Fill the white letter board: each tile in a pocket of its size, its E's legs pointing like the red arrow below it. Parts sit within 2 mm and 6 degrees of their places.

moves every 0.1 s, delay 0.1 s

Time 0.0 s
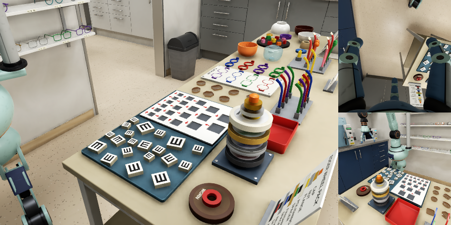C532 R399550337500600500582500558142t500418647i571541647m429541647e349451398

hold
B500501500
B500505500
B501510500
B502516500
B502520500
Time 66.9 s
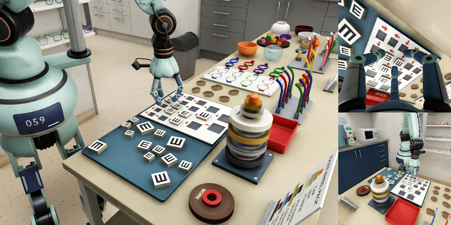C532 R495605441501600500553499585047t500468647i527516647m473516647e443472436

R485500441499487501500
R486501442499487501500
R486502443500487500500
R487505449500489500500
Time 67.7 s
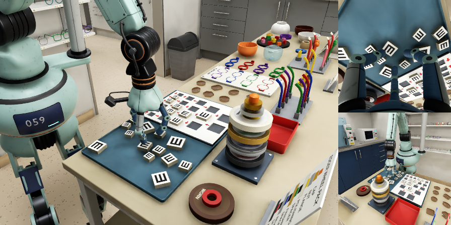C532 R484609399500600501524499597047t500468647i527516647m473516647e438475415

R499507496
hold
hold
hold
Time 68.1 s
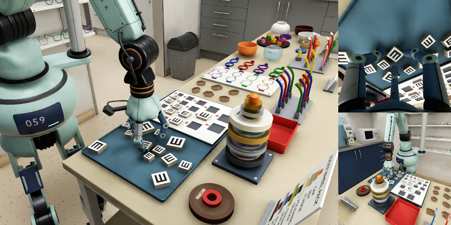C532 R484612397500600500523500597047t500468647i527516647m473516647e439476414

hold
hold
R500503501
R500506501
R500507500
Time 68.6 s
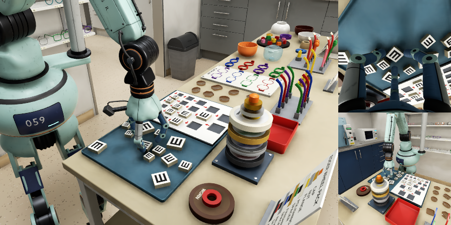C532 R484613397500600500523500597047t500468647i527516647m473516647e439476414

R500506500t500505500i495497500m505497500
R500504500
R500502500t500505500
hold
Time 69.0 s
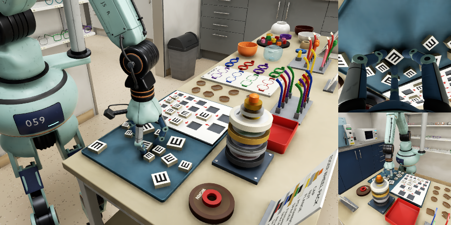C532 R484615397500600500523500597038t500473647i523514647m477513647e441478414

Rt500504498i495497498m505497498
Rt500505498i493496497m506496497
Ri494497498m505497498
Ri494497498m506497498
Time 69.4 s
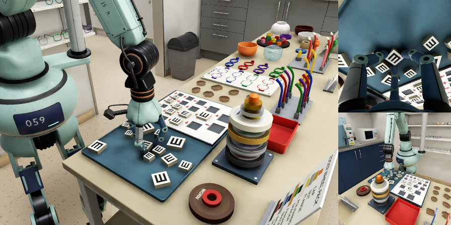C532 R484615397500600500523500597035t500474646i522513646m478512646e441478414

Rt500505498i493496497m507497497
hold
R500497500
R500493500
R500488500
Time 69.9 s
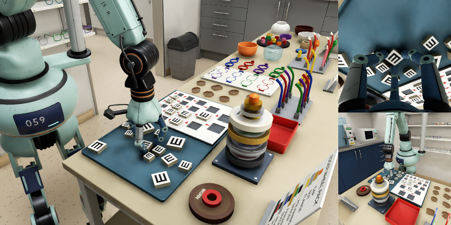C532 R484614397500600500523500597034t500475646i522513646m478512646e440477414

R500485501
R503484504500503501500
R507487509500508501500
R513491517500517500500
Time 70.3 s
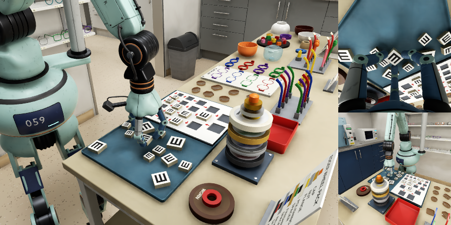C532 R485608398500600500527500596034t500475646i522512646m478512646e438474417

R519496524500526500500
R525499533500535500500t500506498i492496497
R531500540500541500500i491495497m508495497
R533500544500545500500t500507498m509495497
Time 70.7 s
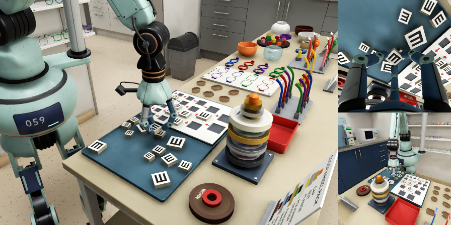C532 R494606410500600500564500576034t500475646i522513646m478512646e443475424

R534500545500547500500t500508497i490494496m510494496
R534500545500547500500
R533501544500546499500
R531501541500542499500
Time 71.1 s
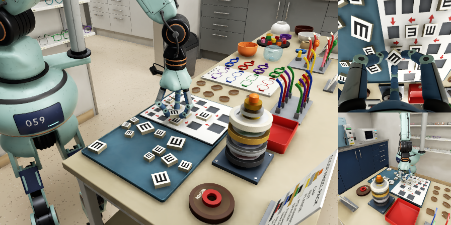C532 R508606430499600500599501517034t500475646i522512646m478512646e451480434

R528501536500538499500
R522504528501531499500
R516507520501522500500
R509508511500512500500
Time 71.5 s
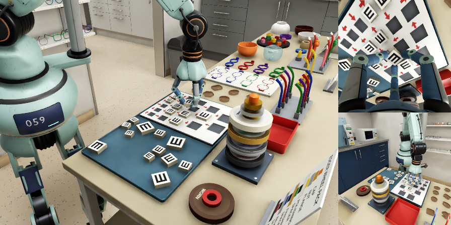C532 R519607445500600500594500466034t500475646i522512646m478512646e456486441

R504509505500505499500t500506498i491496496m508496497
R501507501t500504499i493497498m507497498
R500505500
hold
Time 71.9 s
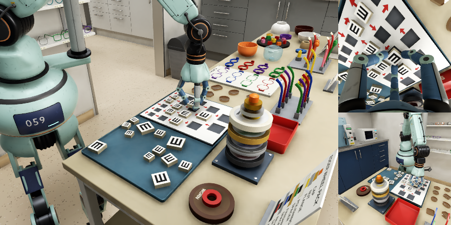C532 R521610447500600500591500459034t500475646i522513646m478512646e458488442

Ri493496497
hold
R500500500500501500500
hold
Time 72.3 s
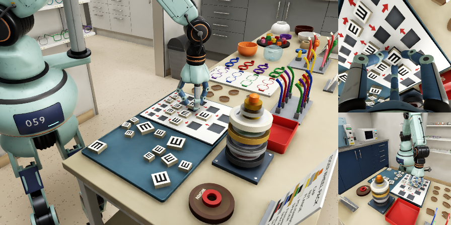C532 R521611447500600500591500459034t500475646i522513646m478512646e458488442

hold
R500502500
R500504500500501500500
R500504499
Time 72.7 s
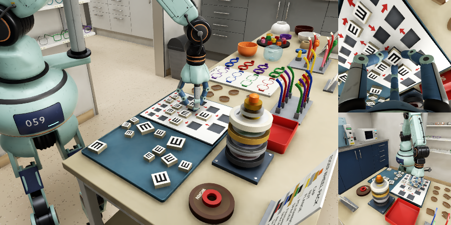C532 R521611447500600500591500458034t500475646i522512646m478512646e459489442

R500504500t500504499i495497498m505497498
R500503500t500501499i498499499m502499499
Rt500499500i501501500m499501500
Rt500497500i503502500m497502500
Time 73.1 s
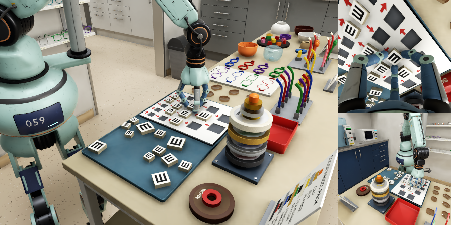C532 R521613447500600500591500458035t500474646i522513646m478513646e459489441

Rt500497500i502501500
R500499500
hold
Ri501501500
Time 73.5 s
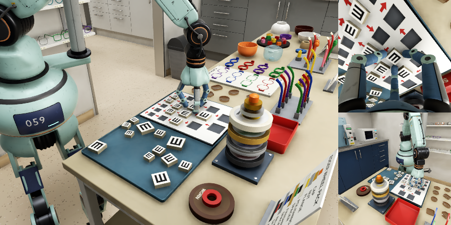C532 R521613447500600500591500458041t500471646i525514646m475514646e459489441

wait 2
R500497500
R500494500t500499500
R500489500
R500487499t500498500i502501500m498501500
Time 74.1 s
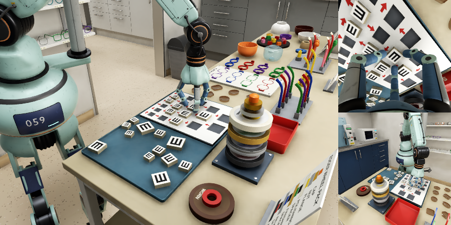C532 R521611447500600500591500458042t500471646i525515646m475514646e458488441

R498487494500499500500
R495488486500498500500
R491492475500496500500
R488496464500494500500
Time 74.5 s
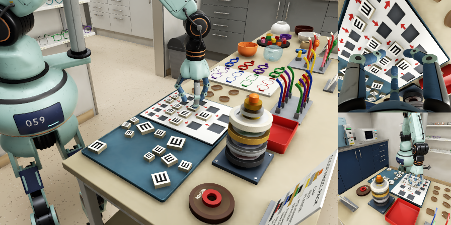C532 R520605443500600500592500460046t500469646i527516646m473515646e454484438

R484499453500492501500
R482499445500491501500
R480500440500491500500
R480500439500490500500
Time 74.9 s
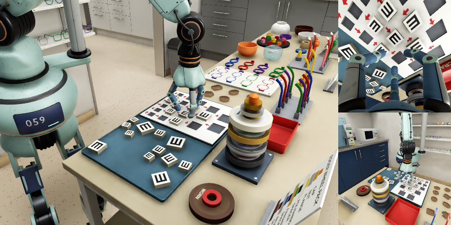C532 R513605421500600501596501471046t500469646i527516646m473515646e450481427

R479501439500490500500
R480502441499491500500
R482506447499492500500
R485509457499493501500
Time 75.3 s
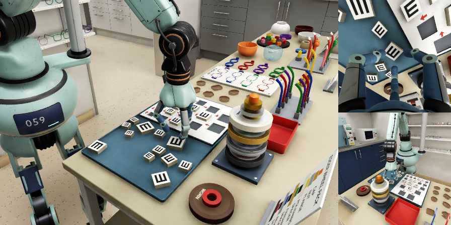C532 R504605395500600501599500485046t500469646i527516646m473515646e445482414

R489511468499494501500
R493511478500496500500
R497510489
R499507496
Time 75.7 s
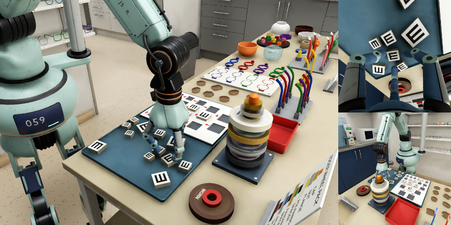C532 R500610382500600501600500493046t500469646i527516646m473515646e445486408

R500504500499500500500
hold
hold
hold
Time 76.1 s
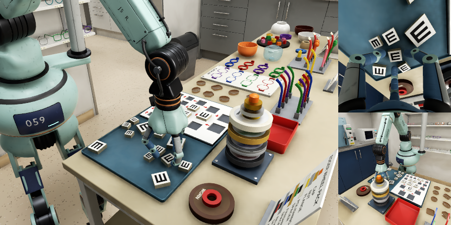C532 R500612382500600500600500493046t500469646i527516646m473515646e445487408

hold
R501503500
R501506500
R500507501
R500506501t500504500i496498500m504498500
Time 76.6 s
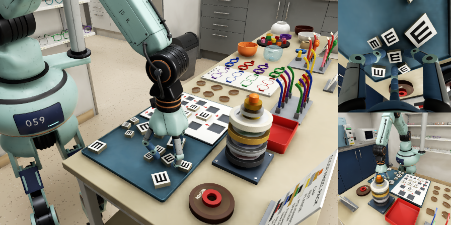C532 R500614382500600500600500493046t500469646i527516646m473515646e446488408

R500504500
Ri496498500m504498500
Rt500504500i496498500m504498500
Rt500504500i496498500m504498500
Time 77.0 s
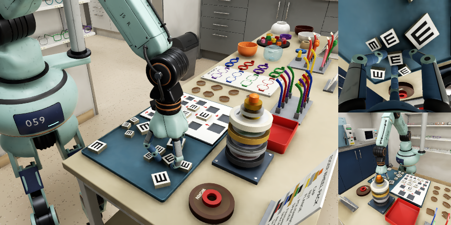C532 R500615382500600500600500493036t500474646i523514647m478513646e447488408

Rt500501500i499499500
Rt500502499i496497498m503498498
Rt500505498i492495497m507496497
hold
Ri493496497m506497498
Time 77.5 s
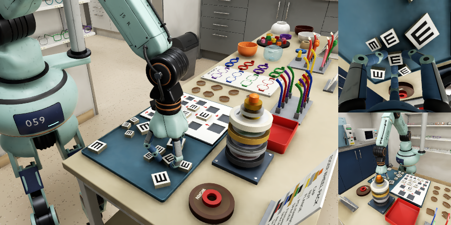C532 R500615382500600500600500493034t500474646i522513646m479512646e447488408

R500497500
R500493500
R500488500i494495498
R500485501
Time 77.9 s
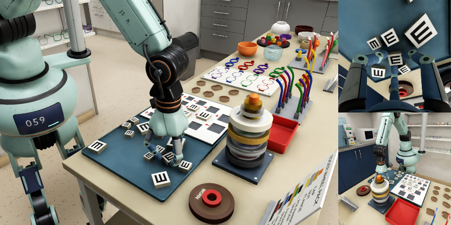C532 R500612382500600500600500493034t500474646i521513646m479512646e445487408

R502485505500497500500
R504486511500492500500
R508491521500485500500
R512496531500478500500
